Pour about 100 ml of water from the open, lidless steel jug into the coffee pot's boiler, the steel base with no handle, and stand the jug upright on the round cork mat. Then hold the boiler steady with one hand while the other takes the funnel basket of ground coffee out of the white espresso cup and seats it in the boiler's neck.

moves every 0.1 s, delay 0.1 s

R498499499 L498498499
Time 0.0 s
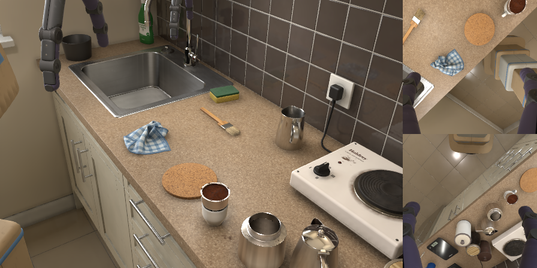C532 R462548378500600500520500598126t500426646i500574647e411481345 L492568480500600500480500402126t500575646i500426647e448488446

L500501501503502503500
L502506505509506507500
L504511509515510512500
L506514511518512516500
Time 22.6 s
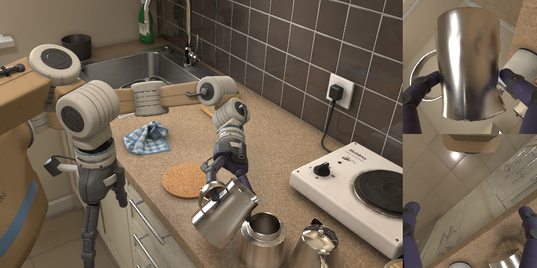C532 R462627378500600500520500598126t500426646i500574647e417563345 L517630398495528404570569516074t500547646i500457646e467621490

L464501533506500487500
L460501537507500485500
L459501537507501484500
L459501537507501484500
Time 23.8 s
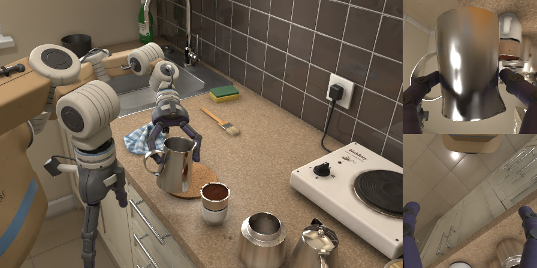C532 R462627378500600500520500598126t500426646i500574647e417563345 L489638449519548414595513528074t500547646i500457646e424616532

L507512534504500493500
L505514524502500495500
L503516515
L502517511
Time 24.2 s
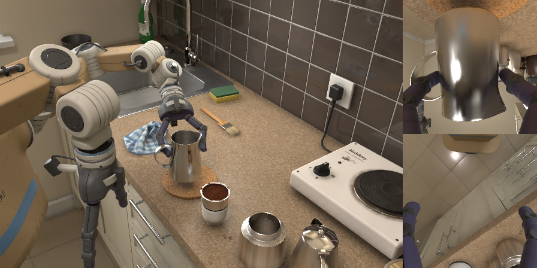C532 R462627378500600500520500598126t500426646i500574647e417563345 L493646466524550417596500528074t500547646i500457646e418613534

L501516508
L500514506
L499508502
L499501500
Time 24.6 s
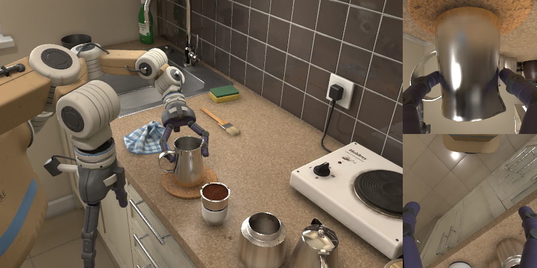C532 R462627378500600500520500598126t500426646i500574647e417563345 L494652469524550417596500528074t500547646i500457646e418614534

hold
hold
R503502499503501494500e506500480 Lt500482498i500527495
R508504501507503487500t500501500i500499500 Lt500501500i500500501
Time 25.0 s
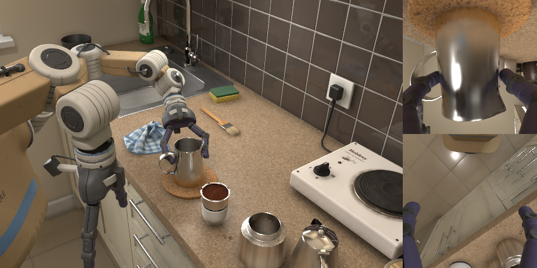C532 R463627378501600500520500598126t500426646i500574647e418563341 L494653469524550417596500528074t500547646i500457646e418614534

R512504502510504484500e507499453 Lt500502500i500498500
R513504503511506483500e502499459 Lt500504500i500497500
R512504504511507484500e503503466 L498499500t500508500i500491500
R513504504512508484500t500501500i500499500e506508470 Lt500508500i500491500
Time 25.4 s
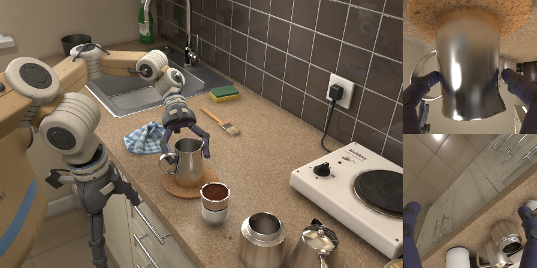C532 R468629379521597511525484596126t500427646i500573647e420562327 L494653469524550417596500528080t500550646i500454647e418614534

R513504504513509486500t500505501i500493502e507510474 Lt500503500i500494500
R513504503514510487500t500501500i500500499 L498498499t500501500i500496499
R513505503514511488500i500501499 L497495502
R512505503514511490500t500499500i500501500 L496492506t500503500i500496500
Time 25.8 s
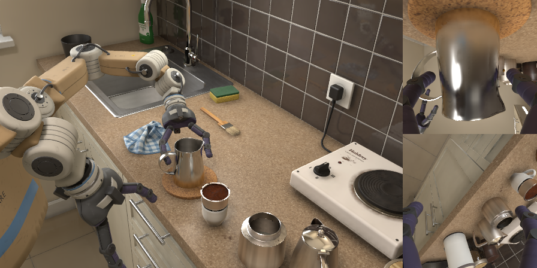C532 R476631381545586525532458585124t500429647i500570647e423567313 L494653469524550417596500528095t500556646i500445647e418614534

R512505503515512491500i500501500 L496490508t500503500i500496500
R512504503515512492500t500501500i500498500 L496489507t500504500i500496500
R512504502516512493500i500500499 L495487508t500504500i500496500
R512504502516512494500i500499500 L495484511t500504500i500496500
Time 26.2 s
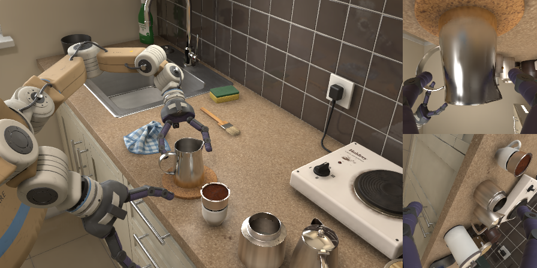C532 R481633383559575532538440570125t500429647i500570647e426572309 L493650472524550417596500528102t500559646i500441647e417612534

R512505502517511495500 L494479513t500504500i500495500
R510504503516510496500e508514495 L494478512
R505502501510507498500 L495484507i500498500
hold
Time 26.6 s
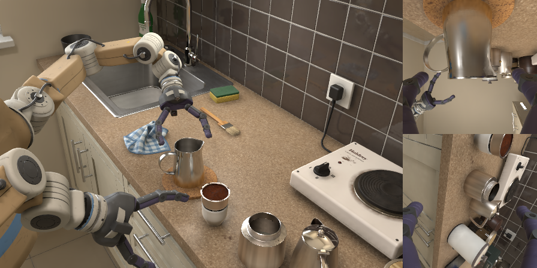C532 R487635385569562538543423546124t500429646i500570647e429578306 L492642478524550417596500528112t500564646i500436647e416611534

R499499499 Le499494499
hold
Le496489500
R499499499501500500500 L498496500500500499500t500503500i500497500e495486499
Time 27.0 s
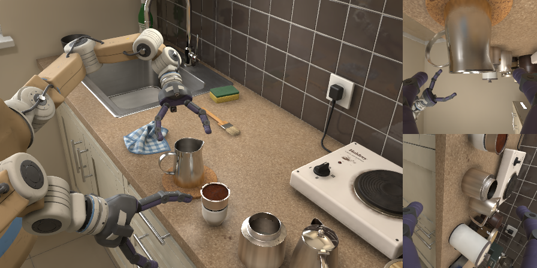C532 R488635385570560538544421543124t500429646i500570647e430578306 L492641479524550417596501528113t500565646i500436647e416609534

R503500500507504499500 L496478504501500499500e494478498
R507502502514508499500 L495457508501501497500t500501500i500499500
R510504502518510499500t500504501i500494502 L497457501504505489500
R511504502518510499500t500501500i500500499 L499468491507509480500t500498500
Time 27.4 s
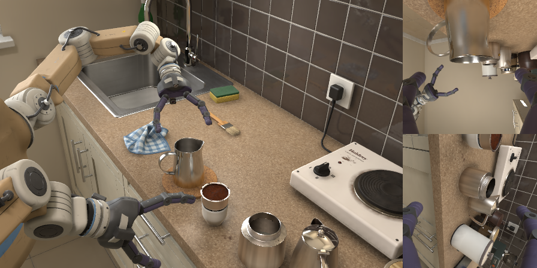C532 R490636386574555540546416529123t500429646i500569647e432583305 L491630481525551417596496527118t500567646i500433647e412598533

R510504502518509500500t500503501i500495501 L501480486509512475500t500494501i500506501
R509503503519509501500t500499499i500502499 L502486485510513473500t500497500i500503500
R509503502519509502500e507520496 L502490484510513473500t500494501i500510502
R509503502519508502500e506520496 L502491483511513473500t500499500i500501500
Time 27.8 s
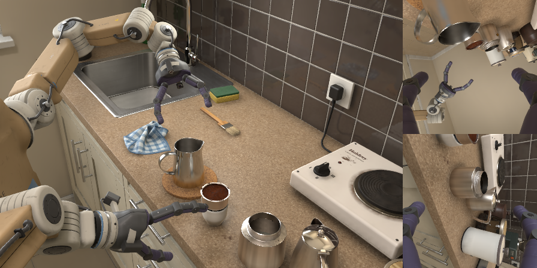C532 R495638387579544543549413498119t500432647i500567647e436592303 L492622475529552420591459506109t500563646i500437647e411594532

R509503503519508502500e506525495 L502491483511513474500t500495501i500510501
R509503502519508503500e507538493 L502492483512513474500t500500499i500499499
R508501502519507503500e505543492 L502493484512513474500t500496501i500507501
R508502502520506504500e503547491 L502495483512513474500t500500499i500497499
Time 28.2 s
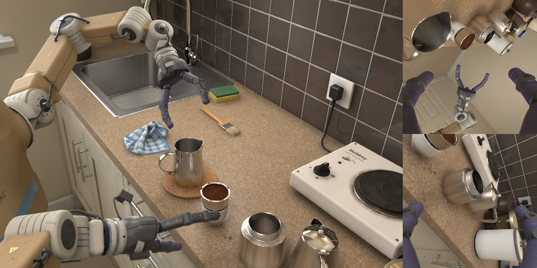C532 R499639388582537544551419473121t500431646i500568647e438601301 L494620469534553423571432484099t500559647i500444648e410592531

R508502502519506504500e501548495 L502497483513513474500t500498500i500504500
R508502502519506505500e499548498 L501498484514513474500i500498499
R508502502519506505500e497546501 L501500484514514475500t500495500i500506500
R508501502520506505500e495540502 L502501483514514475500t500500499i500498499
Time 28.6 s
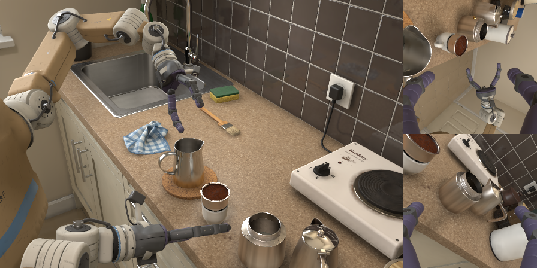C532 R504641390584530545553436444121t500431646i500568647e438625299 L496619462540554426531416455096t500557646i500444647e410587529

R508502502520506506500e495535505 L502504483514514476500t500497500i500504500
R508502502519505506500e495530506 L502504484515514476500t500501500i500498499
R507502502519505506500e495527507 L502506484516514476500
R507500503519505507500e494529510 L502507483516514476500
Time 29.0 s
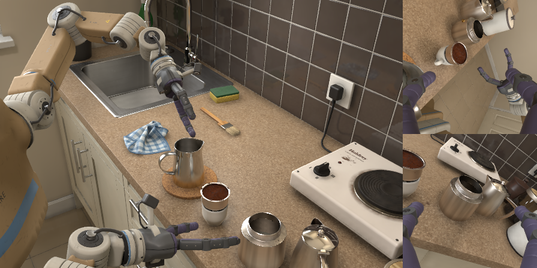C532 R508642390585526546552457426121t500431646i500568647e436636301 L497621456544555429496422437092t500555646i500447647e411584528

R507501503519505507500e492532515 L502509483516514476500i500499500
R507502502519505508500e491530515 L502511484516514476500
R506501501516504507500e492524514 L502511484516514477500
R505500501514503505500e493520514 L502512484517514478500
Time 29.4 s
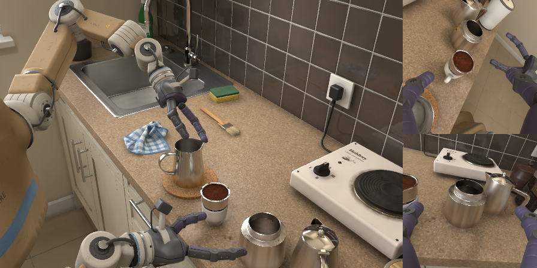C532 R512644392586523546550486414121t500431646i500568647e433648306 L499625449549556433458448426095t500556646i500445646e414580525

R503500500509502503500e495514510 L502513484517514478500
R500499500504501501500 L502512485517514479500
L501510487515512483500
L500508489511508487500
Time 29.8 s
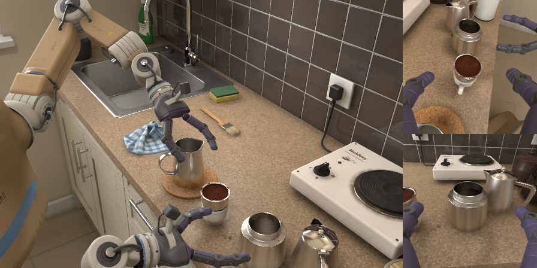C532 R513644392586521546547500412121t500431646i500568647e431654310 L501632442553556437429488430095t500556646i500444647e421575520

L500504494506505492500
L499500498
hold
hold
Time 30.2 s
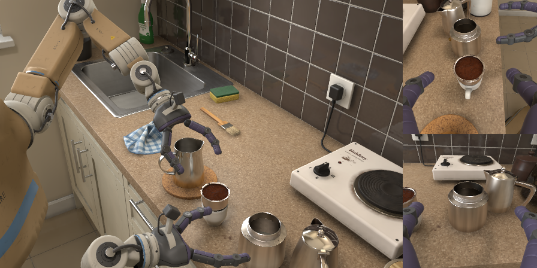C532 R513644392586521546547500412121t500431646i500568647e431654310 L501634440555556438425500434095t500556646i500444647e422575519

hold
hold
R498498498
R497497498
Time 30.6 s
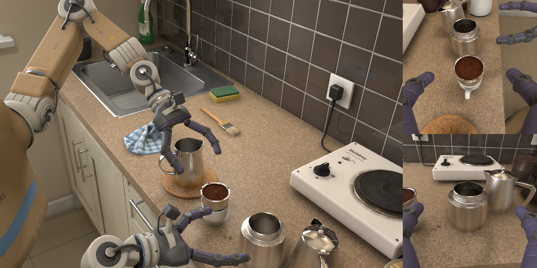C532 R513644392586521546547500412121t500431646i500568647e431654310 L501634440555556437425500434095t500556646i500444647e422575519

hold
hold
hold
R508510504t500501500i500499500 L503510494t500498500i500503500
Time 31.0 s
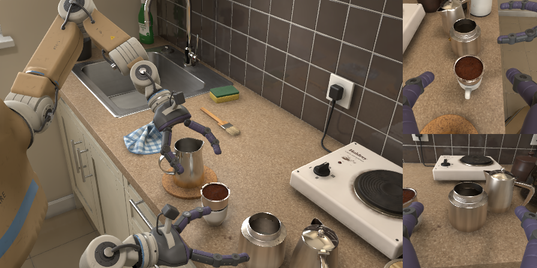C532 R513644392586521546547500412121t500431646i500568647e431654310 L501634440555556437425500434095t500556646i500444647e422575519

R517521509t500502500 L508521488t500494501i500508501
R522527512t500505501i500494501 L511527486t500495500i500505500
R521525512t500501500i500501500e504499518 L510524487i500505500
R519520511t500503501i500495501e505496518 L507519488
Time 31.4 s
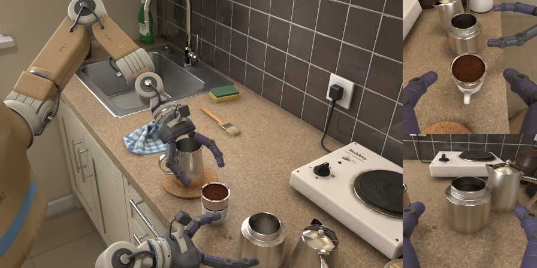C532 R519651395586521546547500412117t500433646i500566647e431655314 L505641436554556438425500434085t500552647i500450647e430576516

R518514510t500499500i500501500 L506514489t500499500
R518510510t500502501i500495501 L506511490t500498500
R519509510t500499499i500502499 L506509492t500501500i500502500
R517508509t500503500i500496500 L503504494t500497500i500508500
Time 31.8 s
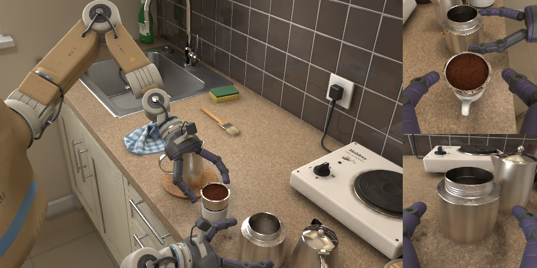C532 R529659401586521546547500412113t500435647i500564648e434653324 L509650431555556438425500434081t500550646i500452647e440579511

R513506508t500507501i500490502 Lt500501500i500501500
R507502504t500502500i500498500 Lt500498500i500498500
Rt500497499i500504499
Li500498500
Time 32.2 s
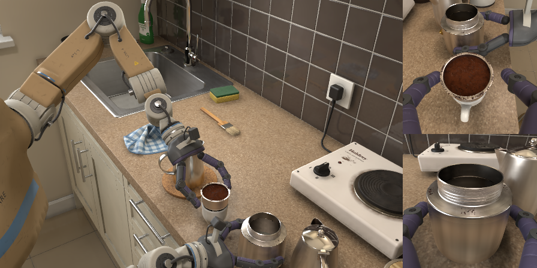C532 R535662404586521546547500412102t500439647i500558649e435651329 L509651431555556438425500434078t500549646i500455647e441579510

Rt500504499i500498498 Lt500495500i500506500
Rt500514500i500490499 Lt500489500i500512500
Rt500514500i500489500 Li500512500
Rt500509500i500489500 Lt500490500i500511500
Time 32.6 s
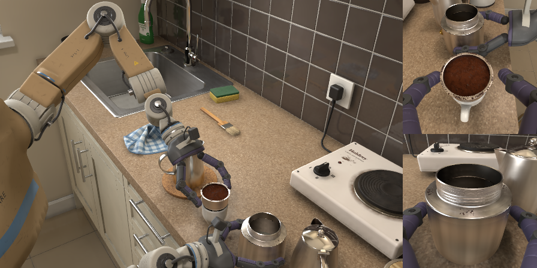C532 R535662404586521546547500412100t500442646i500558647e435651329 L509650430555556438425500434069t500543646i500458647e441579510

Rt500497501i500497501 Lt500499500i500503500
Rt500501501i500490501 L499498499t500494499i500510498
Rt500506501i500485501 Lt500489498i500517497
Rt500508501i500487501 Li500517497
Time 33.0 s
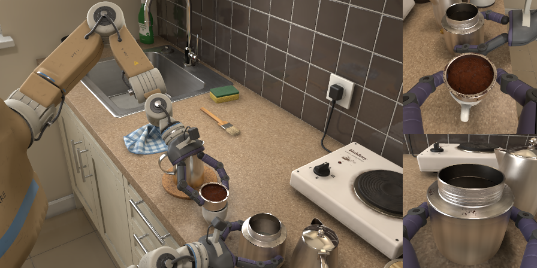C532 R535662404586521546547500412094t500443647i500554647e435651329 L509651430555556438425500434058t500538646i500464647e441579510

Rt500513500i500484500 Lt500489498
Li500516497
Rt500512500 Lt500488498
Rt500510500i500483500
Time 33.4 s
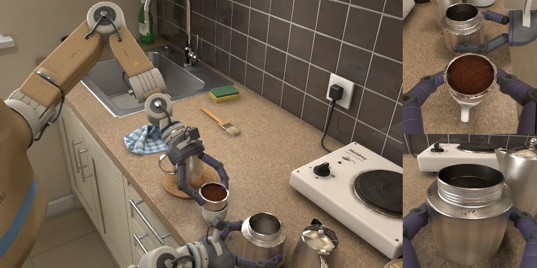C532 R535662404586521546547500412091t500445647i500553647e435651329 L509650431555556438425500434055t500537646i500465647e441579510

hold
hold
L499486500
L499472499
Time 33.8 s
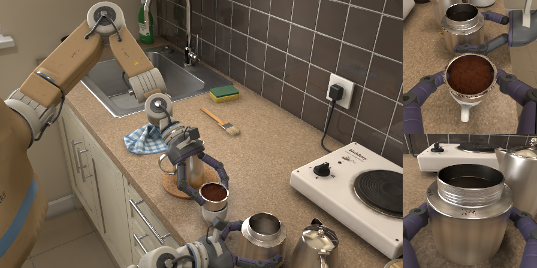C532 R535662404586521546547500412091t500445646i500553647e435651329 L509650431555556438425500434055t500537646i500465647e440578510

L502461495
L508454490501502500500
L517457482501503500500e504486483
L526462473500505500500e517495478
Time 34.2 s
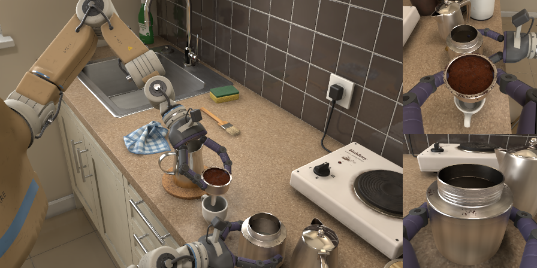C532 R535662404586521546547500412091t500445646i500553647e435651329 L512633428554556437423501436055t500537646i500465647e436570506

L532475467500505500500e530505475
L535487464500505499500e536513472
L533499466499505499500e536517472
L527509471499504499500e533521475
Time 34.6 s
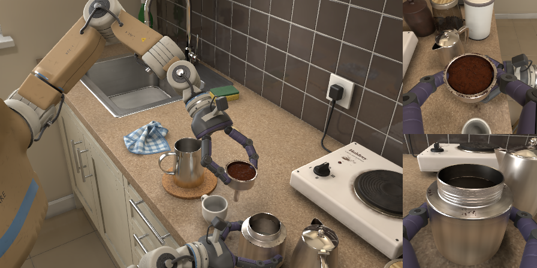C532 R535662404586521546547500412091t500445646i500553647e435651329 L524625416549557434420500441055t500537646i500465647e446572497

L518518480e525521483
L509526489
L504527495
L502523497
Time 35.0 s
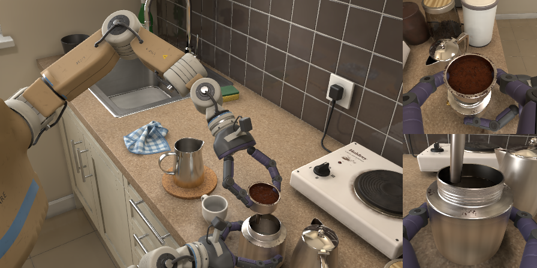C532 R535662404586521546547500412091t500445646i500553647e435651329 L534634407547556432417500444055t500537646i500465647e457581489

L501513497
hold
hold
hold
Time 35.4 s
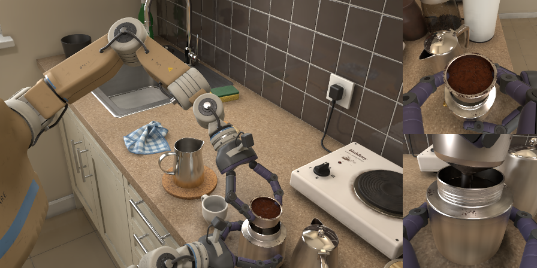C532 R535662404586521546547500412091t500445646i500553647e435651329 L535639406547556432417501444055t500537646i500465647e459582488

hold
hold
hold
hold
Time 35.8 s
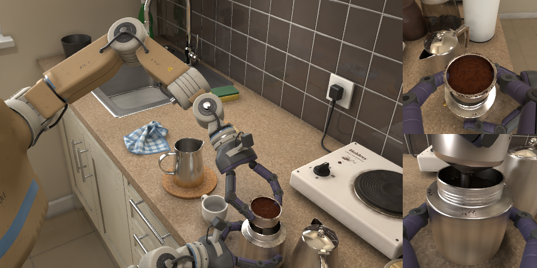C532 R535662404586521546547500412091t500445646i500553647e435651329 L535639406547556432418501443055t500537646i500465647e459582489

L499500500
L499502500501500499500
L500504499
L500504499501501499500
